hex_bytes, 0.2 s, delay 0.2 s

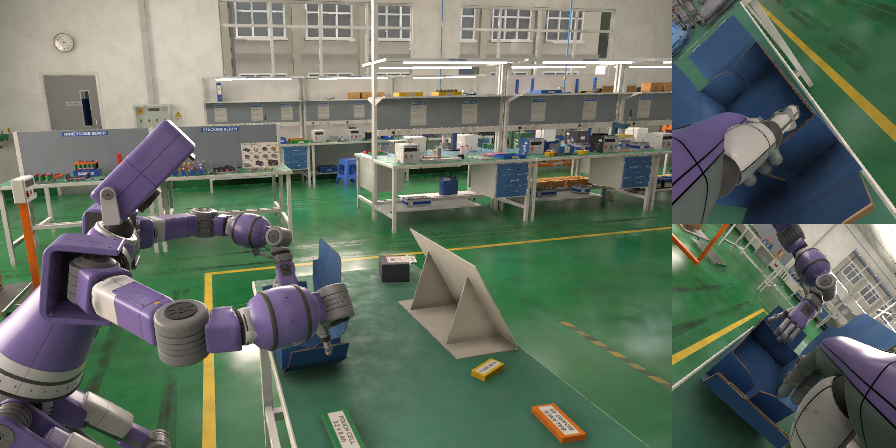R -41 546 1058, 10 94 33, -34 -28 90, 56, tips 15 11 124, 21 81 125, 4 83 125, -12 85 122. L -173 630 1457, 2 99 16, -29 -15 94, 0, tips 64 -96 80, 23 -80 105, 5 -84 111, -12 -77 106. Base. Camera 691, 0 24 97, 100 2 0

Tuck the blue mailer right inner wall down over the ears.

81276188B73A7F77ED7D6800800800800800800800800800800800800800800800800800800FFF8008008008008008008008008007F27FC801800800800
